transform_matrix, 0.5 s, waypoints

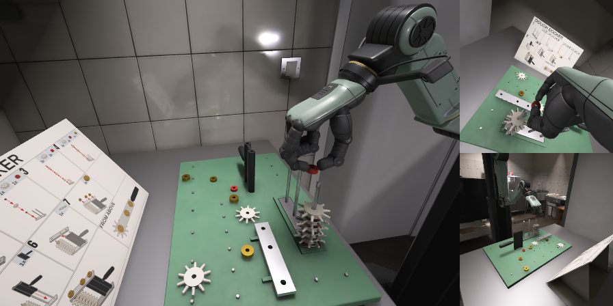R 486 135 201, 1 10 -99, 100 3 1, 6, tips 23 38 129, 24 72 130, 8 53 78, -13 50 69. Base. Camera 631 481 422, 2 -89 -46, -100 0 -4
matrix: -0.031 0.999 0.007 0.486 0.994 0.030 0.103 0.135 0.102 0.010 -0.995 0.201; gripper: 0.006; thumb: 0.023 0.038 0.129; index: 0.024 0.072 0.130; middle: 0.008 0.053 0.078; ring: -0.013 0.050 0.069
base: 0.000 0.000 0.000

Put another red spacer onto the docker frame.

matrix: -0.043 0.999 -0.002 0.484 0.994 0.043 0.103 0.134 0.103 0.002 -0.995 0.193; gripper: 0.000; thumb: 0.023 0.041 0.127; index: 0.025 0.069 0.129; ring: -0.013 0.050 0.070
